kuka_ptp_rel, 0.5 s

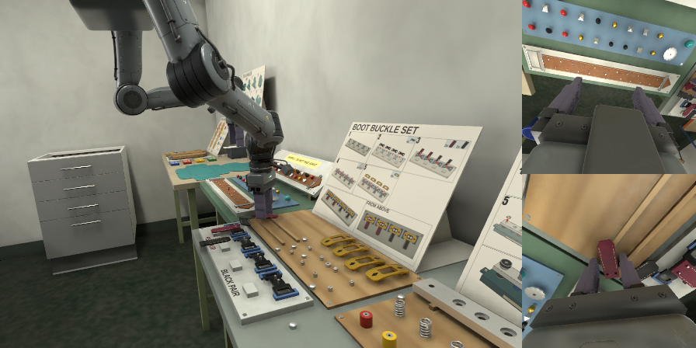R joints 13 12 -52 71 -43 -63 -46, 325 -52 827, 0 0 -100, -69 -72 0, 38. L joints -13 -2 9 113 3 -100 -12, 351 303 1003, 0 0 -100, 0 -100 0, 94. Torso joints 674. Base. Camera 28 -943 1130, 31 93 -20, 94 -33 -7

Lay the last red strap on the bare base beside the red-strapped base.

R: PTP_REL {A1 -0.01, A2 -0.12, A3 0.09, A4 -0.12, A5 0.00, A6 -0.11, A7 0.09}
R: GRIP(17.8)
